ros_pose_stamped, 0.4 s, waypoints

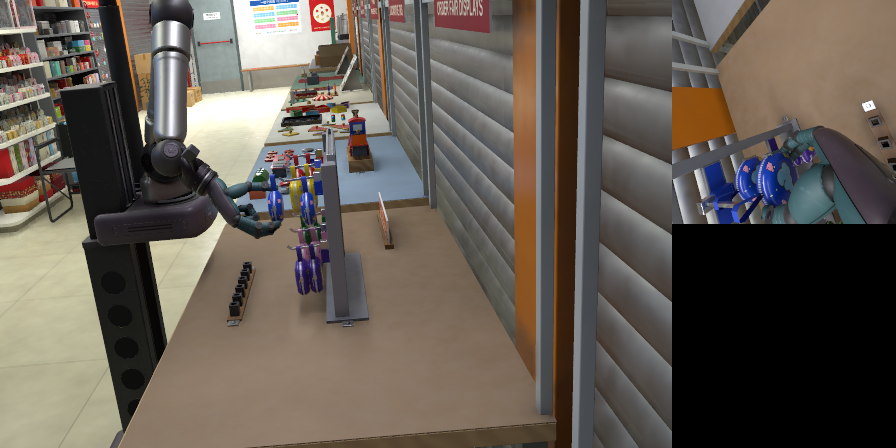R 346 -300 242, 96 23 -14, 0 -53 -85, 63, tips 15 8 125, 24 86 125, 6 86 125, -10 43 56, -22 42 51. Base. Camera 493 -1650 617, -1 95 -30, 100 -1 -9
pose: {position: {x: 0.3456, y: -0.2997, z: 0.2423}, orientation: {x: -0.696, y: 0.292, z: -0.530, w: 0.387}}
gripper: {position: 0.0627}
thumb: {thumb_x: 0.0153, thumb_y: 0.0084, thumb_z: 0.1245}
index: {index_x: 0.0240, index_y: 0.0864, index_z: 0.1254}
middle: {middle_x: 0.0063, middle_y: 0.0859, middle_z: 0.1255}
ring: {ring_x: -0.0099, ring_y: 0.0426, ring_z: 0.0556}
little: {little_x: -0.0220, little_y: 0.0417, little_z: 0.0510}
base: {forward: 0.0000, left: 0.0000, turn_left: 0.000}

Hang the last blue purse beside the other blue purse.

pose: {position: {x: 0.3705, y: -0.3003, z: 0.2396}, orientation: {x: -0.691, y: 0.288, z: -0.537, w: 0.389}}
gripper: {position: 0.0473}
thumb: {thumb_x: 0.0163, thumb_y: 0.0231, thumb_z: 0.1235}
index: {index_x: 0.0232, index_y: 0.0786, index_z: 0.1253}
middle: {middle_x: 0.0063, middle_y: 0.0788, middle_z: 0.1245}
ring: {ring_x: -0.0100, ring_y: 0.0428, ring_z: 0.0553}
little: {little_x: -0.0213, little_y: 0.0411, little_z: 0.0513}
